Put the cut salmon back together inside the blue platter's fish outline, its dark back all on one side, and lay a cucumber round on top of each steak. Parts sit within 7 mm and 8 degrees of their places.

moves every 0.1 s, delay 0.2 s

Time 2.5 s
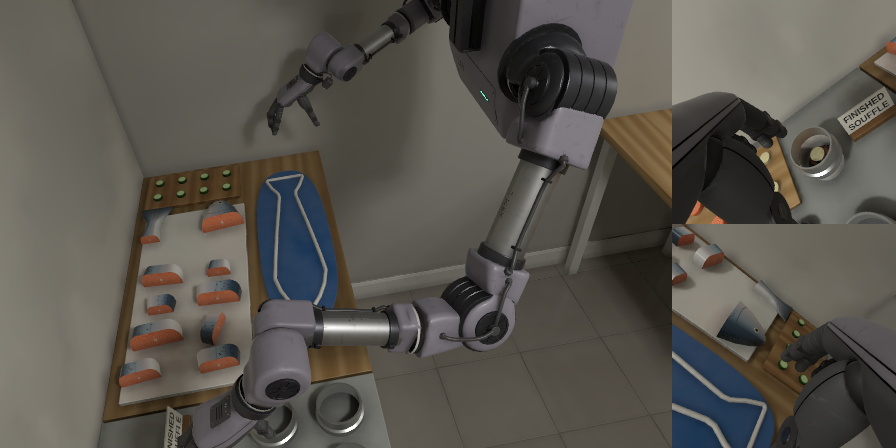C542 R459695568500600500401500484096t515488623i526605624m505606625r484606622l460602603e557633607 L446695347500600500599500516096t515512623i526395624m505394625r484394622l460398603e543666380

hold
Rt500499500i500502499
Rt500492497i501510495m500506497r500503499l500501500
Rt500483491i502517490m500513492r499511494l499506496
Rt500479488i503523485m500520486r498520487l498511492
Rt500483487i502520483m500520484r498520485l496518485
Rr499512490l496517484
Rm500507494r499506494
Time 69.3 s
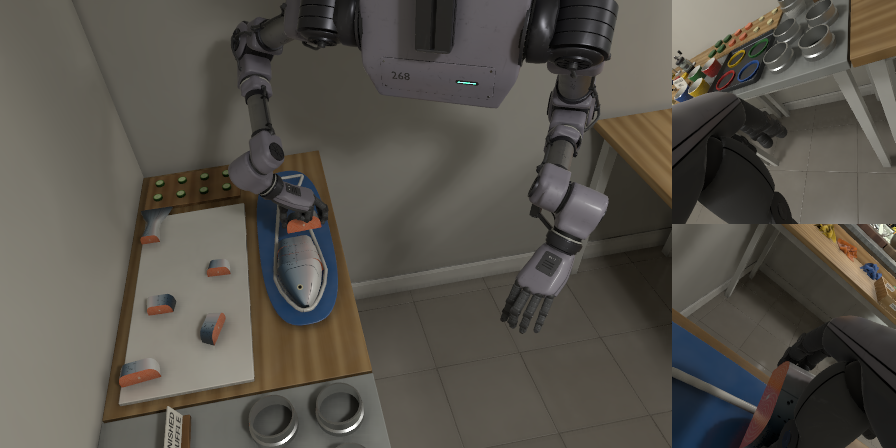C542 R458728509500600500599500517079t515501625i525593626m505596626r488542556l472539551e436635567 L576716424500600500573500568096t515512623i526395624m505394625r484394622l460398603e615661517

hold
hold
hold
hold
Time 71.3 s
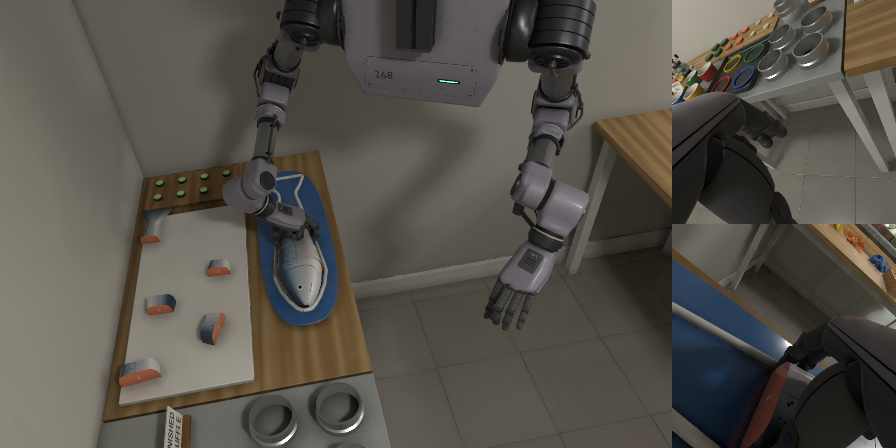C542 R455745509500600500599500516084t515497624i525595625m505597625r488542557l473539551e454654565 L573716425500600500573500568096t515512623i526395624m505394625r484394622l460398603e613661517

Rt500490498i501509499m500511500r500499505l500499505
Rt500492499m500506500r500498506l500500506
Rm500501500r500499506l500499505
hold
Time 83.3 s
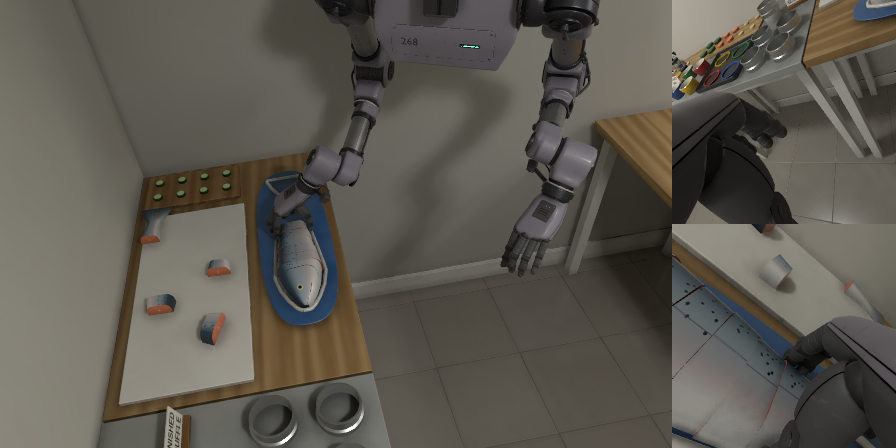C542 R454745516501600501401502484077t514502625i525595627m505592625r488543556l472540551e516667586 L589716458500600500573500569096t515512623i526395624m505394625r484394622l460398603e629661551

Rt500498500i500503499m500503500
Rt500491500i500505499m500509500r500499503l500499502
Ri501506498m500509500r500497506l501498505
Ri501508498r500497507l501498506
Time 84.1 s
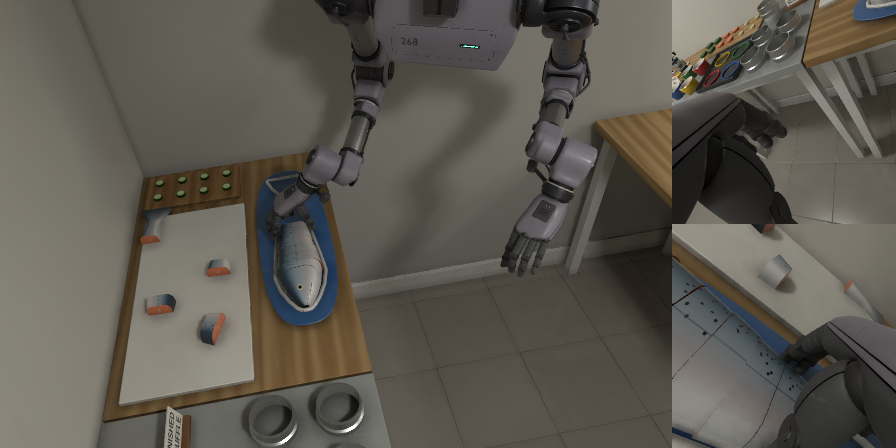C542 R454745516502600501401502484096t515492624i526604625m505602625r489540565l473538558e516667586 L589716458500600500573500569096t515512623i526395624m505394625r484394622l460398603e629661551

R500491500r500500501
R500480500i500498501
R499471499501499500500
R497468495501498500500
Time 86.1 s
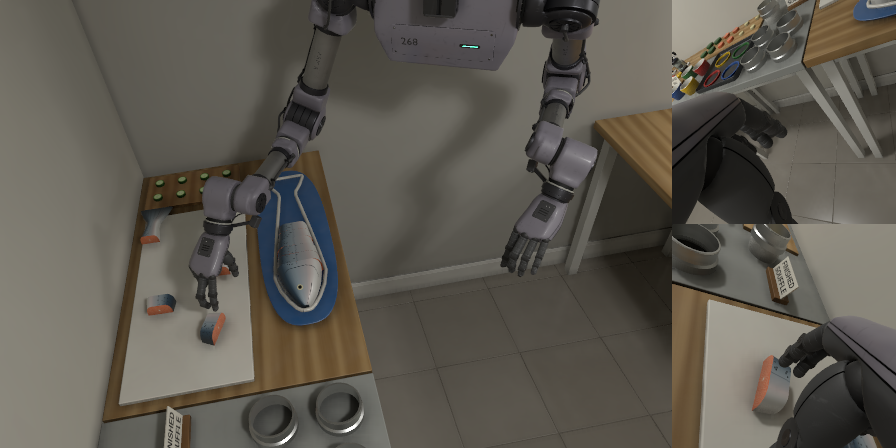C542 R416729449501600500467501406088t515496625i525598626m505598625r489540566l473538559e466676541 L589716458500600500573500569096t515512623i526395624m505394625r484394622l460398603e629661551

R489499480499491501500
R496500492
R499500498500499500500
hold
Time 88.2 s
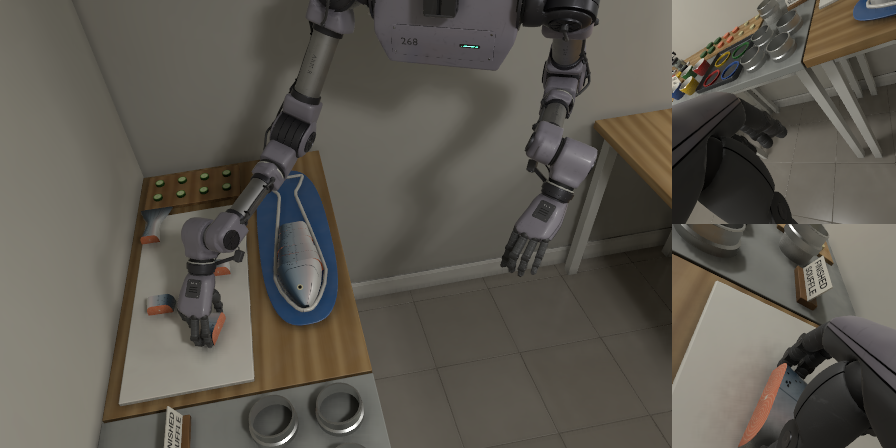C542 R411746440500600500480500402072t515502625i525591626m505588626r489540566l473538559e463673523 L589716458500600500573500569096t515512623i526395624m505394625r484394622l460398603e629661551

Rt499500500i500501500m500499500
Rt500507500i500499500m500497499r500500499
Rt500514500i500495500m500493499r500500497l500500497
Rt501516500i500493500m500492499
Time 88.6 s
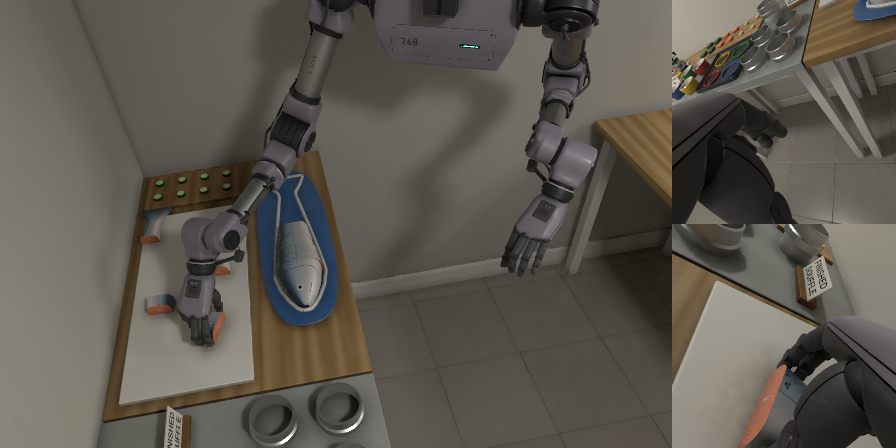C542 R411746440500600500480500402071t515502625i524590626m505586625r489540566l473538559e463673523 L589716458500600500573500569096t515512623i526395624m505394625r484394622l460398603e629661551

Rm500491499r500500497
Rt501516500i499492500m500490499r500500497l500500498
Ri499492500l500500498
R499499500r500500497l500500498
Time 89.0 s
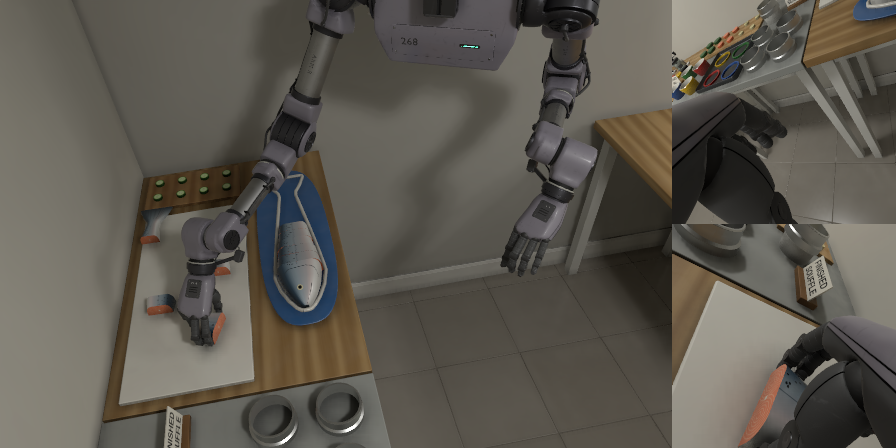C542 R411746440500600500480500402066t515506625i524588626m505585625r489541562l473538556e463673523 L589716458500600500573500569096t515512623i526395624m505394625r484394622l460398603e629661551

R499496500l500501498
R500489500t500515499r500501497l500501498
R500477500
R500468502r500501498l500501498
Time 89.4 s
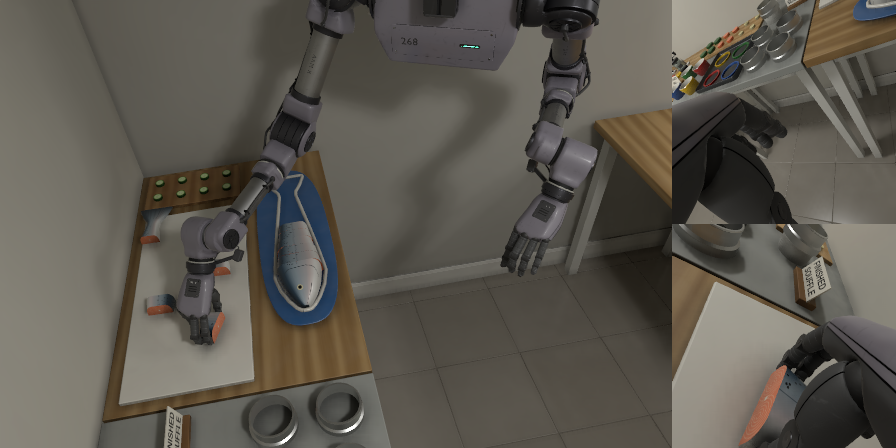C542 R411743440500600500480500402064t515506625i524587626m505584625r488541558l473539553e463673524 L589716458500600500573500569096t515512623i526395624m505394625r484394622l460398603e629661551

R502466505500502500500
R506471512500505500500
R512483524500510499500r500501499l500501499
R518492537500514499500
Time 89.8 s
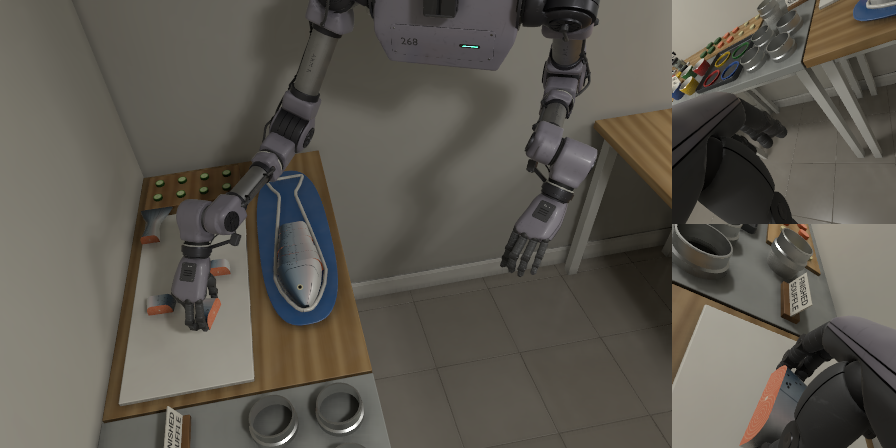C542 R412730443499600500475500403064t514506625i524587626m505584625r488542557l472540551e463674532 L589716458500600500573500569096t515512623i526395624m505394625r484394622l460398603e629661551

R523498546500518499500
R525500550500520500500
R526501552500521500500
R526501551500521499500
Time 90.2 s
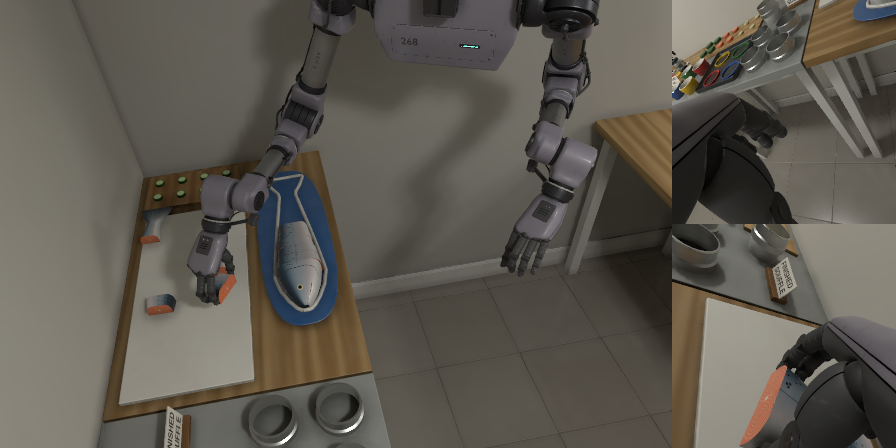C542 R422728463500600500450500413064t514506625i524587626m505584625r488543556l472540550e470677554 L589716458500600500573500569096t515512623i526395624m505394625r484394622l460398603e629661551

R526501552500522499500
R526501552501521500500
R526501551501521500500
R527500552500521499500
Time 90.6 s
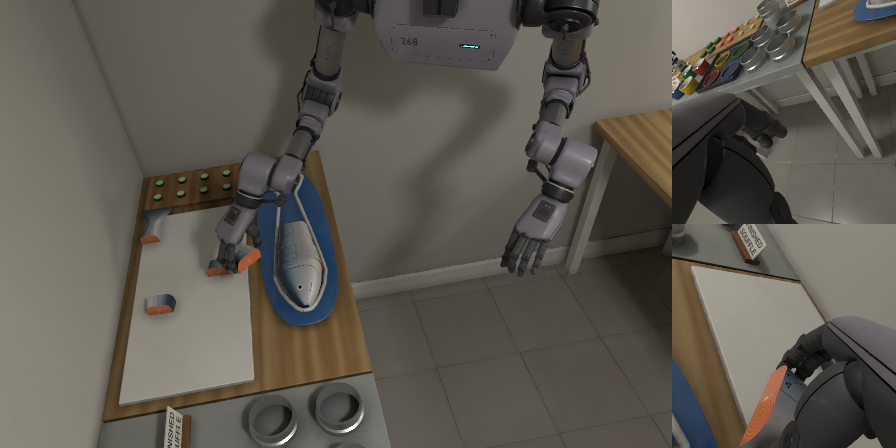C542 R431728482500600500429500430064t514506625i524587626m505584625r488543556l472540550e483674574 L589716458500600500573500569096t515512623i526395624m505394625r484394622l460398603e629661551

R526501551500521499500
R525501552501521500500
R526501552501521500500
R524500549500520500500
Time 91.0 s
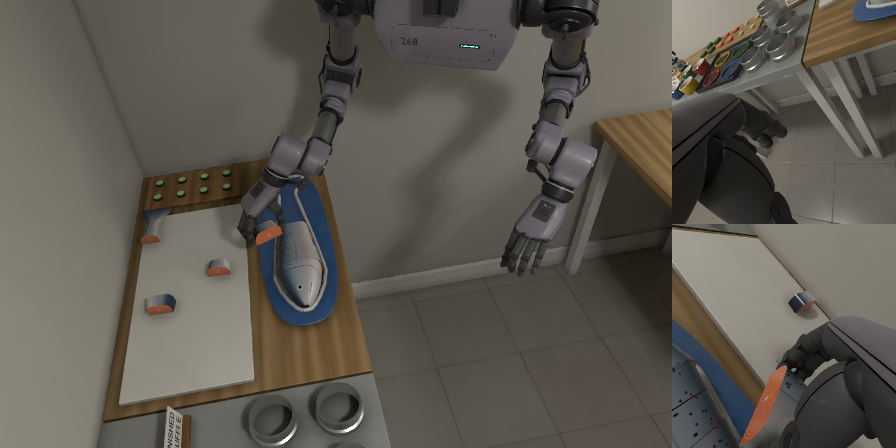C542 R442729505501600500411500455064t514506625i524587626m505584625r488543556l472540550e498667589 L589716458500600500573500569096t515512623i526395624m505394625r484394622l460398603e629661551

R522500543500518500500
R517500533500514500500t502515500
R510501520500508500500
R504500510500504500500
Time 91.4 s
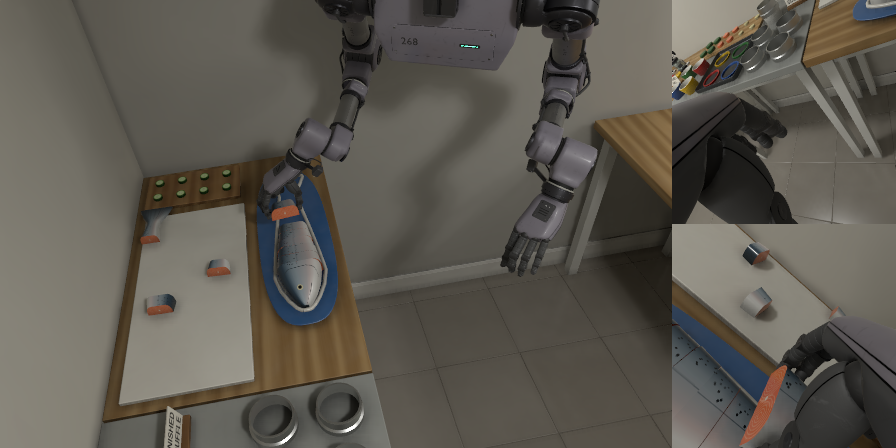C542 R452728524500600499402500481064t515506625i524587626m505584625r488543556l472540550e511659599 L589716458500600500573500569096t515512623i526395624m505394625r484394622l460398603e629661551

R501500503
hold
hold
R500505500501500499500
R500511499
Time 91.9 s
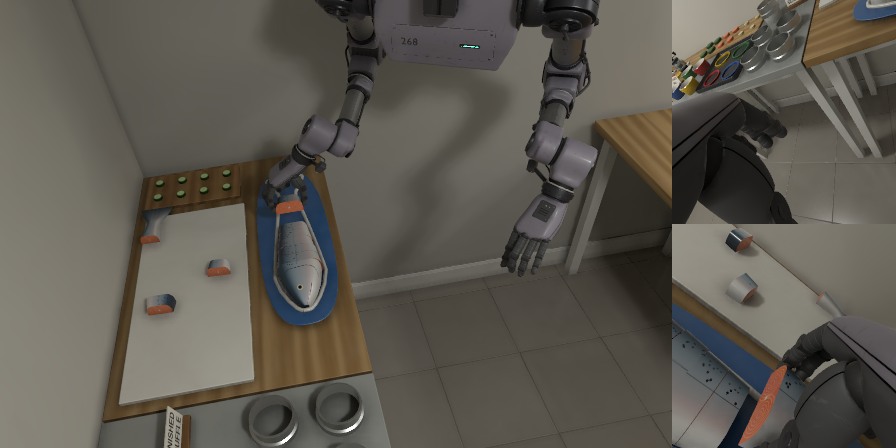C542 R452729525500600499401500483064t515506625i524587626m505584625r488543556l472540550e512657600 L589716458500600500573500569096t515512623i526395624m505394625r484394622l460398603e629661551

R500520498502499500500
R500528499502499500500
R500529499502500500500
R499526499502500500500
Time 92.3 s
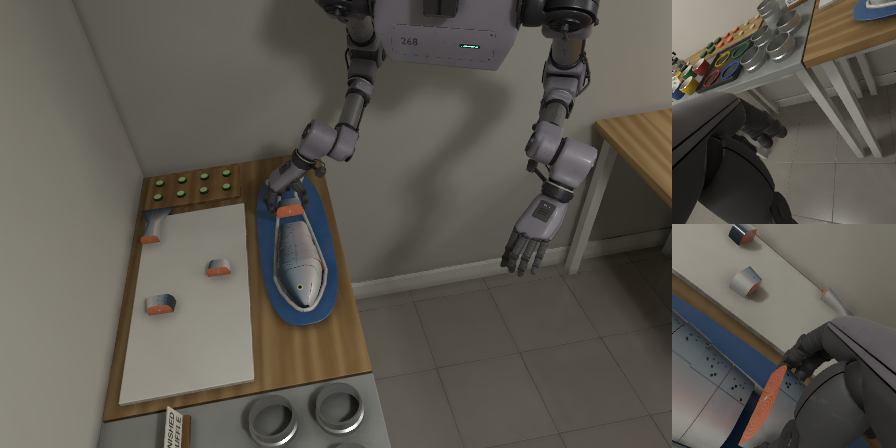C542 R452735525501600501402501482064t515506625i524587626m505584625r488543556l472540550e512660597 L589716458500600500573500569096t515512623i526395624m505394625r484394622l460398603e629661551

R500517498
R500510498t500511500i500495500m500493499
R500504498t500504500i500498500m500498500
R500501498t500499500i500501500m500501500
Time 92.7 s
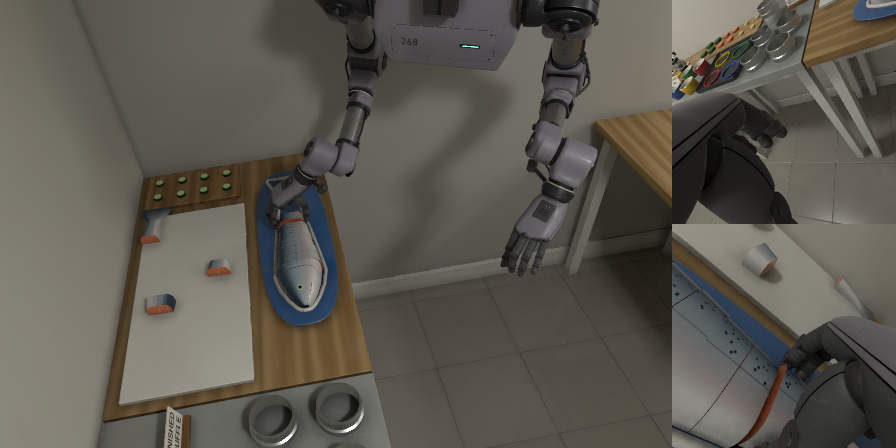C542 R452744524501600504402501482064t515506625i524587626m505584625r488543556l472540550e512663593 L589716458500600500573500569096t515512623i526395624m505394625r484394622l460398603e629661551

hold
Ri500501500m500501500
Rt501500500i500502500m500501500
Rt500498500i500504500m500503500
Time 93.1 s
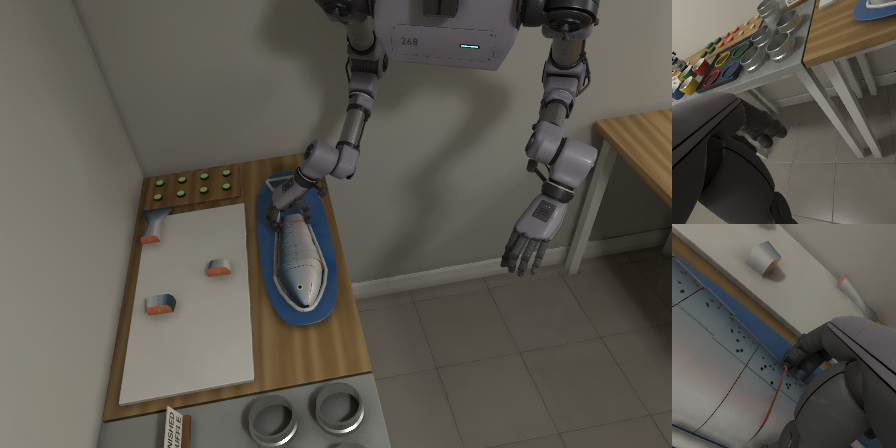C542 R452745524501600503402501482068t515503625i524588626m505586626r488543556l472540550e512664592 L589716458500600500573500569096t515512623i526395624m505394625r484394622l460398603e629661551

Rt500494500i501508500m500508500r500499503l500499502
Rt500491500i501510500m500511500r500498506l501498505
Rt500494500i501506500m500511500r500497507l501498506
Rt500499500i500501500m500505500r500499505l500499505
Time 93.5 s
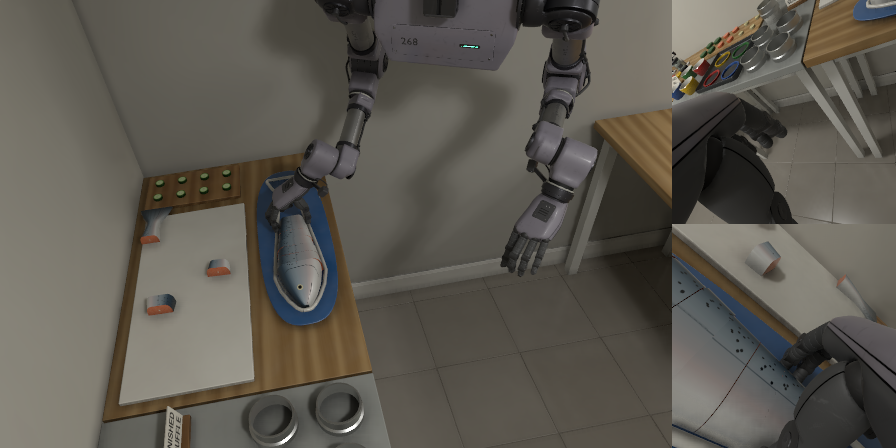C542 R452745524501600503402501482079t515499625i525594626m505591626r488542558l472540552e512664592 L589716458500600500573500569096t515512623i526395624m505394625r484394622l460398603e629661551

Rr500500504l500499504
hold
R500497500r500500502
R500492500m500499500
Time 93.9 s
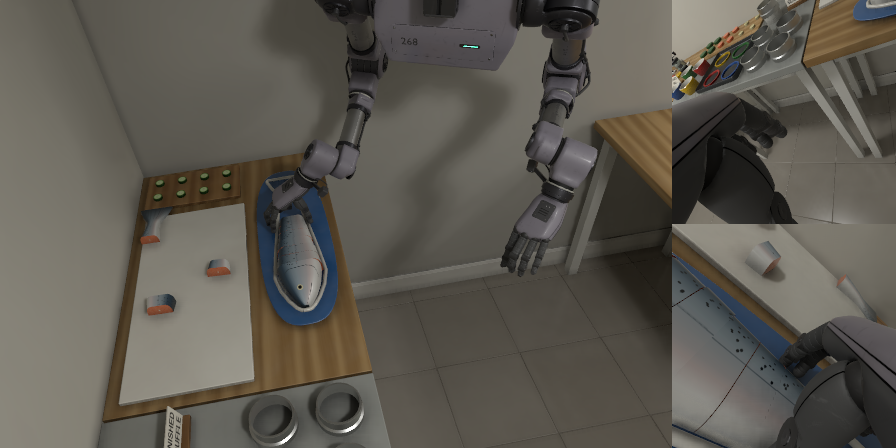C542 R452745524501600503402501482087t515496625i525598626m505599626r489540565l473537558e512664592 L589716458500600500573500569096t515512623i526395624m505394625r484394622l460398603e629661551

R500481500
R499472500
R497468497
R492470493t500501500i500499500m500499500
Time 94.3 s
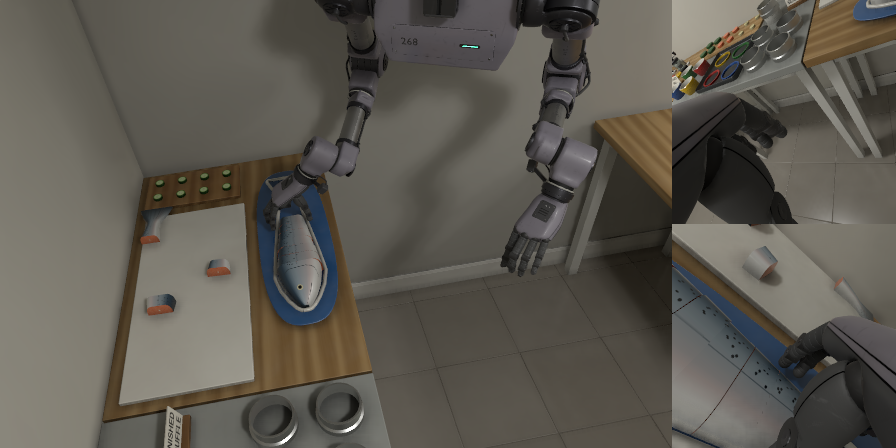C542 R452738524501600503402501482087t515496625i525597626m505598626r489540566l473537559e513662595 L589716458500600500573500569096t515512623i526395624m505394625r484394622l460398603e629661551

R481479484t500504500i500496500m500496500
R470490475
R462497468500501500500t499500500i500501500m500500499
R458499464499501500500t500505500i500498500m500497499r500500499l500500499
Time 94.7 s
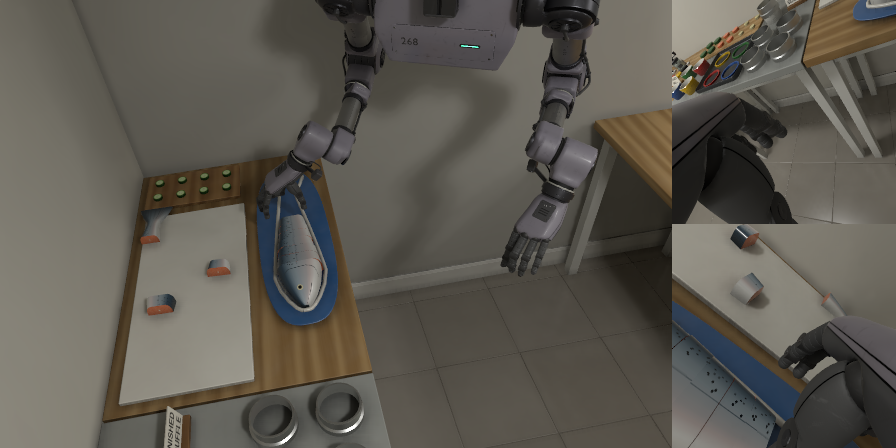C542 R445729518501600503402501482080t515499625i525594626m505595626r489540566l473537559e504664593 L589716458500600500573500569096t515512623i526395624m505394625r484394622l460398603e629661551

R456500463t500500499i500499500m500499500r500499500l500500501
R455500463500501500500t500501500i500499500m500498500r500499500
R455500462m500500501r500500501l500500501
R456499462499501501500
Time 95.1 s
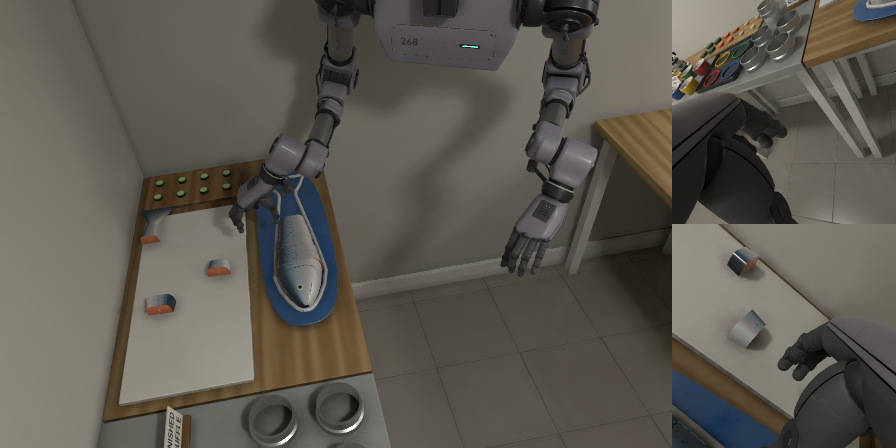C542 R427729502501600503401502483078t515500624i525593626m505593625r489539566l473537560e485672580 L589716458500600500573500569096t515512623i526395624m505394625r484394622l460398603e629661551

R456499462m500501500
R456500463499501501500
R455500462
R457500463499501500500
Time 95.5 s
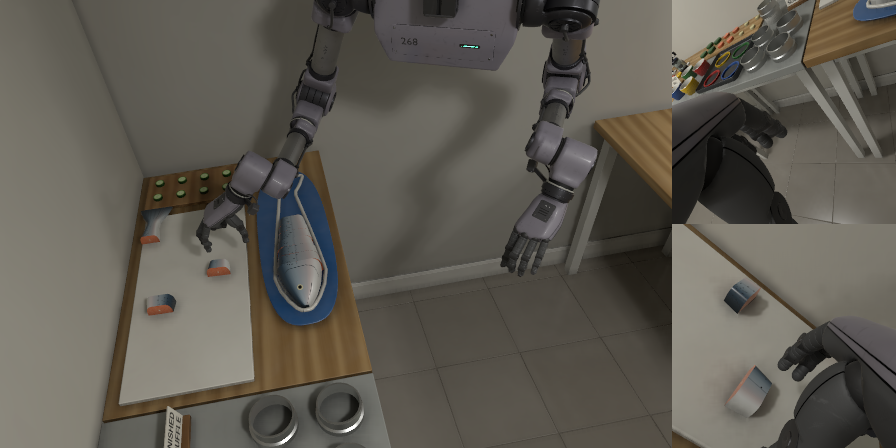C542 R408729486501600501401501485078t515500625i525594626m505594625r489540567l473537560e471675562 L589716458500600500573500569096t515512623i526395624m505394625r484394622l460398603e629661551

R456500463
R456500463499501501500
R458500464
R462500467
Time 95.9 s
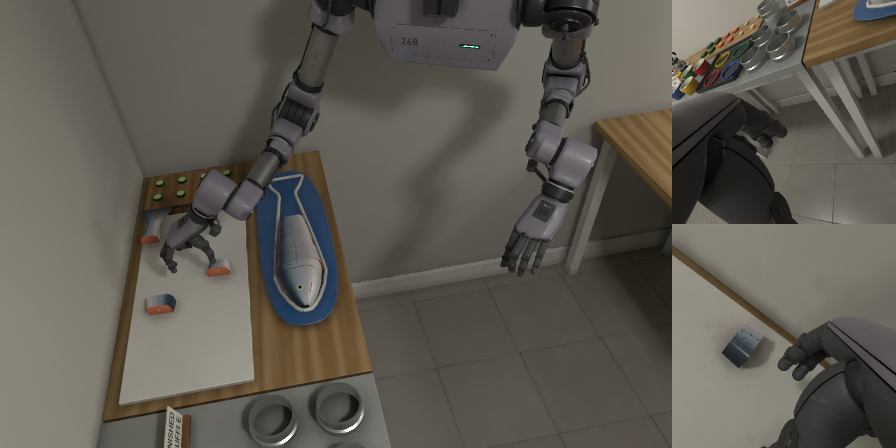C542 R389729470501600501401502486078t515500625i525594626m505594625r489540567l473537560e461674540 L589716458500600500573500569096t515512623i526395624m505394625r484394622l460398603e629661551

R469500473499501501500
R480501482
R491502491
hold
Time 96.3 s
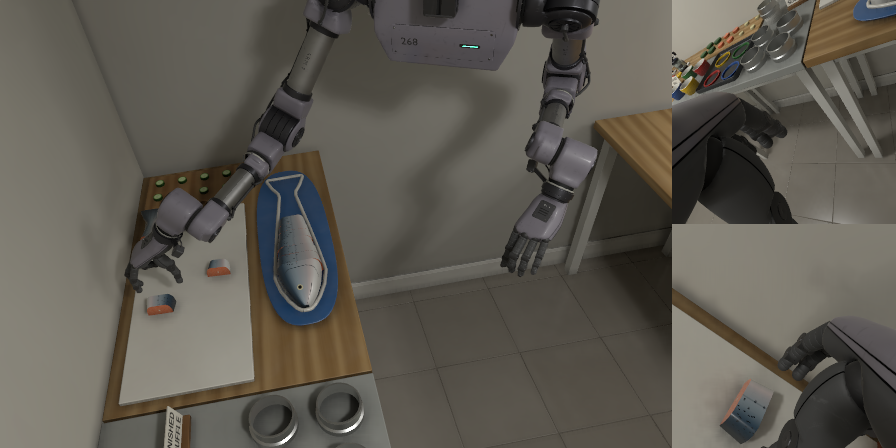C542 R376729459501600499401501487078t515501625i525594626m505594625r489540567l473537560e455668522 L589716458500600500573500569096t515512623i526395624m505394625r484394622l460398603e629661551

hold
hold
R500504501
R500509501
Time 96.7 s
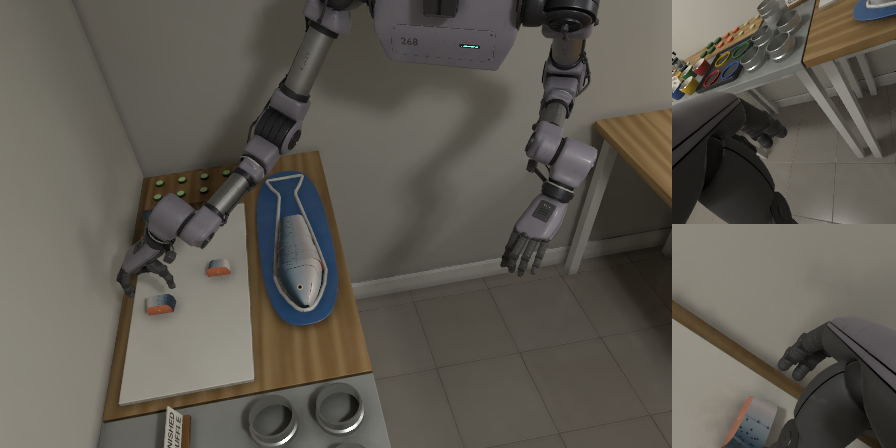C542 R375729458501600500401501487078t515501625i525594626m505594625r489540567l473537560e455668521 L589716458500600500573500569096t515512623i526395624m505394625r484394622l460398603e629661551

R500518501
R500526500
R500530501
R500529501m500498500
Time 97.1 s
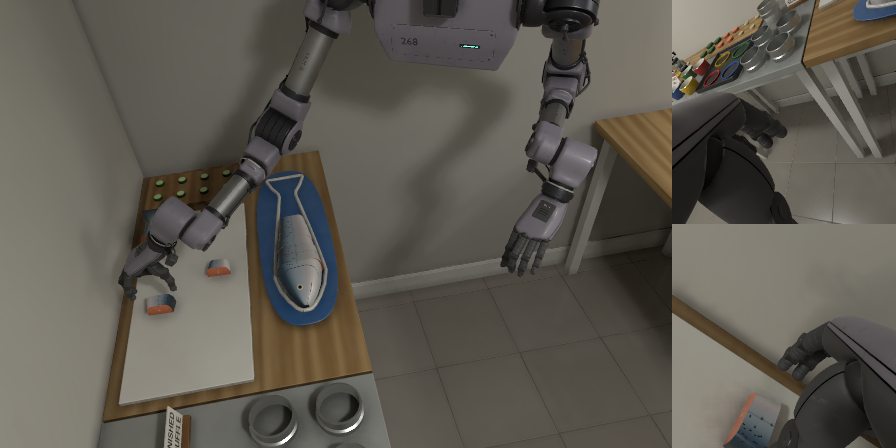C542 R375734458501600500401501487078t515501625i525594626m505594625r489540567l473537560e456668518 L589716458500600500573500569096t515512623i526395624m505394625r484394622l460398603e629661551

R500521501501500501500t500503500i500496500m500495500
R500513500m500495500
R500506500m500495500
Rt500503500i500496500m500495500
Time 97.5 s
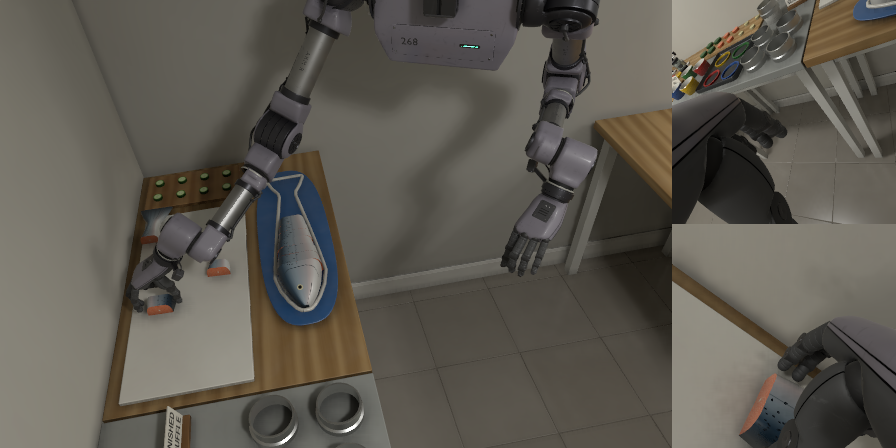C542 R375745459500600500401500487073t515503625i524591626m505590625r489540567l473537560e456665512 L589716458500600500573500569096t515512623i526395624m505394625r484394622l460398603e629661551

R500500500m500495500
Ri500497500m500495500
Rt500503500i500496500m500495500
Rm500499500
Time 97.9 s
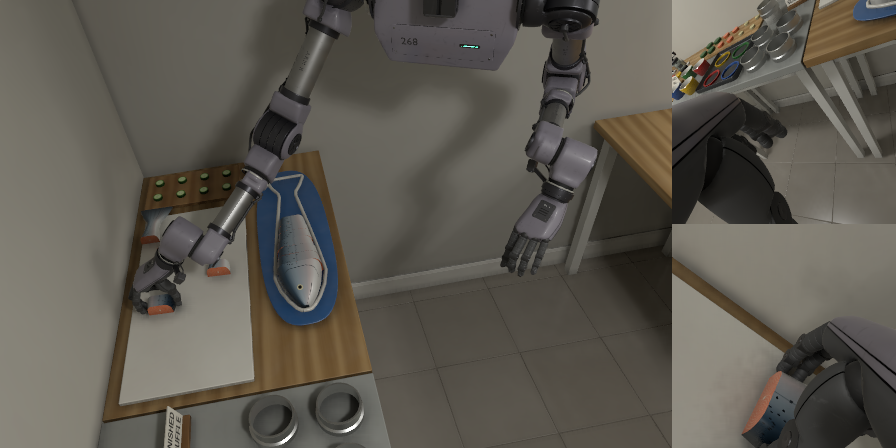C542 R375746459500600500401500487066t515505625i524587626m505585625r489540567l473537560e456665511 L589716458500600500573500569096t515512623i526395624m505394625r484394622l460398603e629661551

Rt500498500i500496500m500501500
Ri500496500
Ri500496500
Rt500498500i500495500
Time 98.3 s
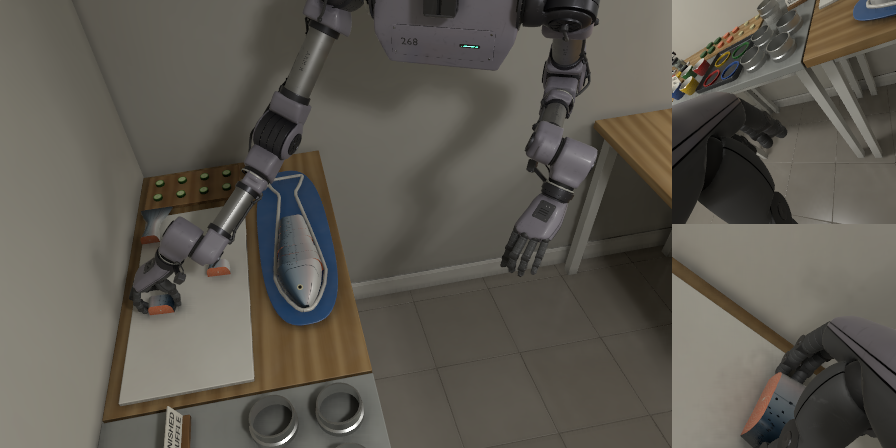C542 R375746459500600500401500487064t515504625i524582626m505584625r489540567l473537560e456665511 L589716458500600500573500569096t515512623i526395624m505394625r484394622l460398603e629661551

Ri500495500
Ri500499500m500499500
Rt500506500i500498499m500497499r500500498l500500499
Rt500513500i500496499m500494499r500500497l500500497
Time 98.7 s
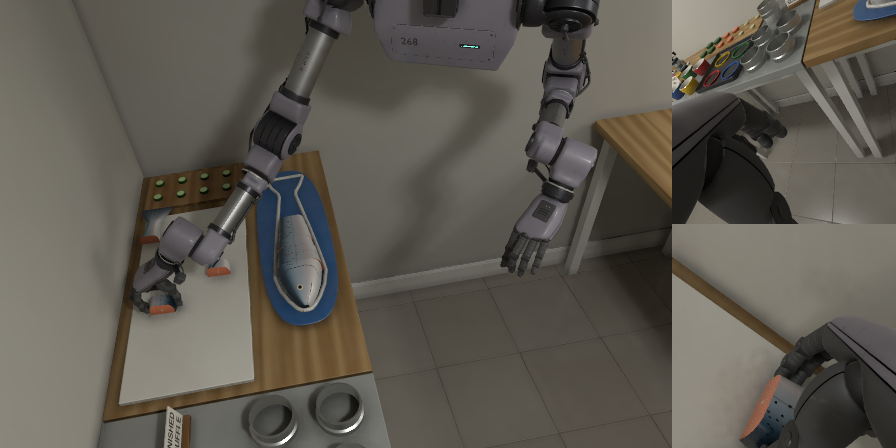C542 R375746459500600500401500487064t515502625i523578626m505584625r489540567l473537560e456665511 L589716458500600500573500569096t515512623i526395624m505394625r484394622l460398603e629661551

R500498500t500514500i500493499m500494499r500500497
R500494500t501512500r500500497l500500497
R499484500t501513500i499490499m500493499r500500497
R500474500m500493499r500500497l500500498
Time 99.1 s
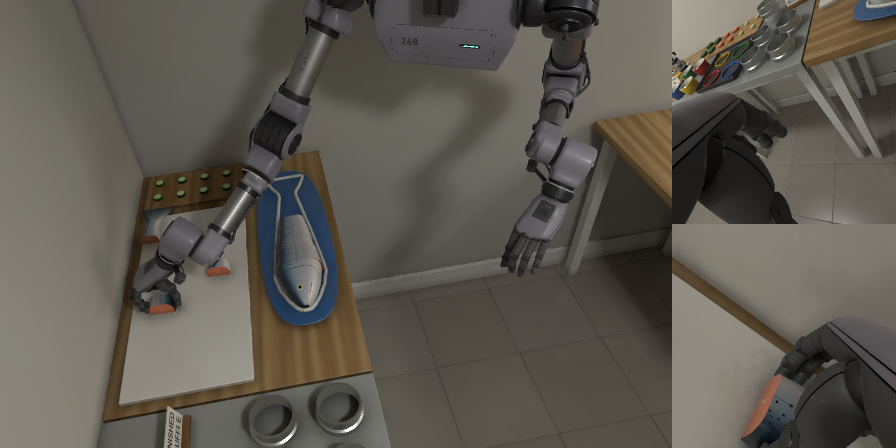C542 R375745459500600500401500487059t514506625i523578625m505581625r489540563l473537557e456666512 L589716458500600500573500569096t515512623i526395624m505394625r484394622l460398603e629661551

R501467501500499500500t501514499i499490499r500500497l500500498
R503467504500496500500t502514499r500501497l500500498
R508475510500488500500
R516487516500480499500i499492499r500501498l500501498
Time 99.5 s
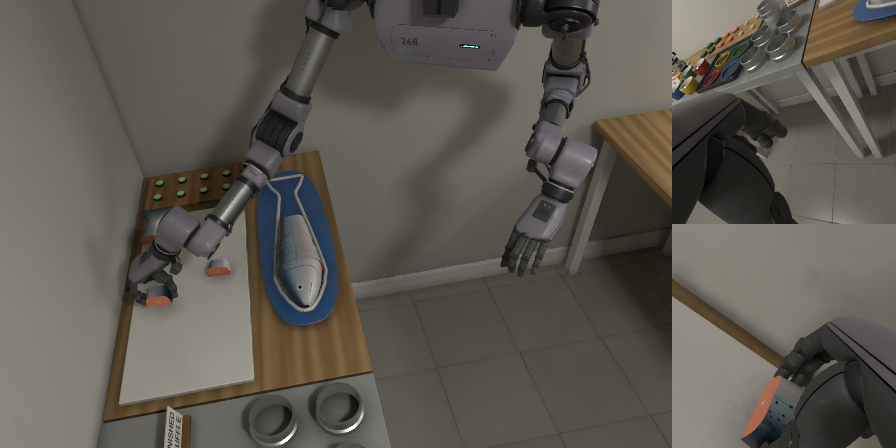C542 R376732459499600500401499485056t515506625i523576625m505579625r489540559l473537554e456669522 L589716458500600500573500569096t515512623i526395624m505394625r484394622l460398603e629661551

R523496523500473499500
R527498527499468499500
R529500529499465500500r500501499l500501499
R529500529499464500500
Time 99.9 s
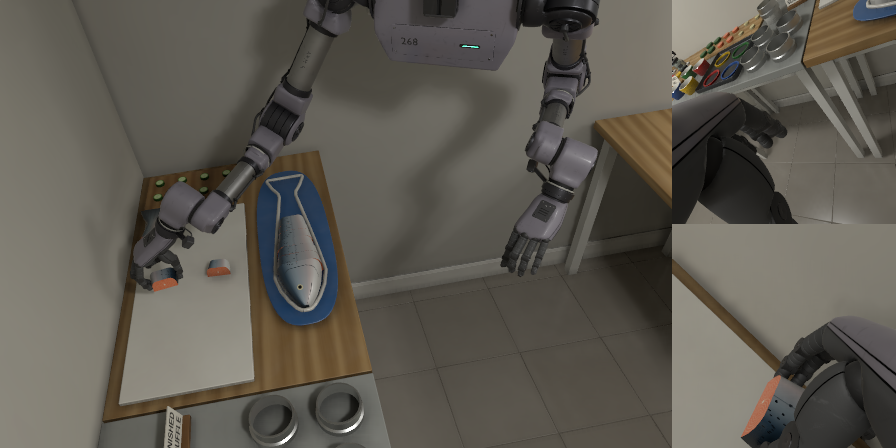C542 R383729466500600500410500456056t515507624i523576625m505579625r488541557l473538552e455671545 L589716458500600500573500569096t515512623i526395624m505394625r484394622l460398603e629661551

R529500529500464499500
R528500529500464499500
R528500528499465499500t500513500r500501499l500501499
R529500529499464499500
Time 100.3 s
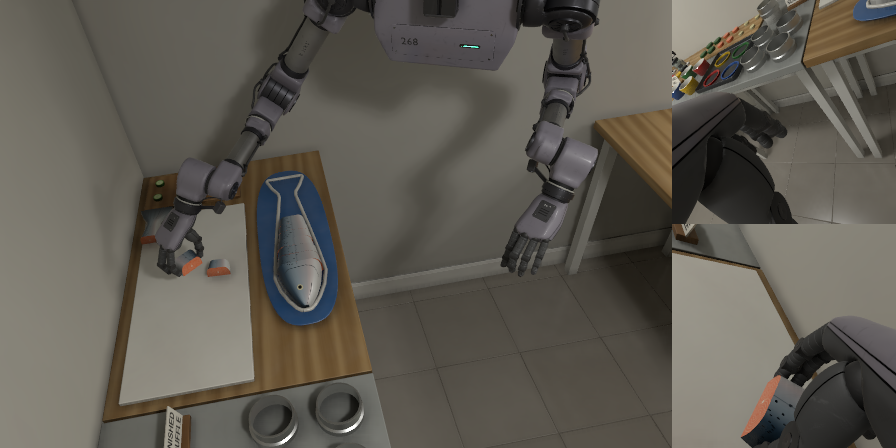C542 R395729479499600500444500417056t515507624i523576625m505579625r488542556l473539551e450662569 L589716459500600500573500569096t515512623i526395624m505394625r484394622l460398603e629661551

R529500529499464499500
R528499529500464499500
R527499529500465499500
R528499528499465499500
